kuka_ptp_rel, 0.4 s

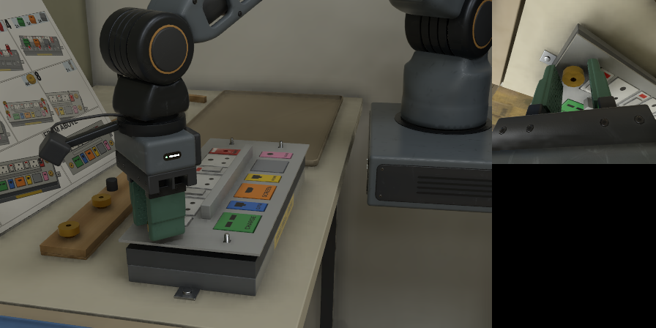R joints -55 55 60 0 65 14, 404 487 74, 0 0 -100, 65 -76 0, 34. Torso joints 475. Base. Camera 190 1116 381, 17 -92 -35, -98 -18 -1

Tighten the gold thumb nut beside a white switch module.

PTP_REL {A1 -0.04, A2 0.21, A3 -0.37, A4 -0.08, A5 0.31, A6 -50.38}
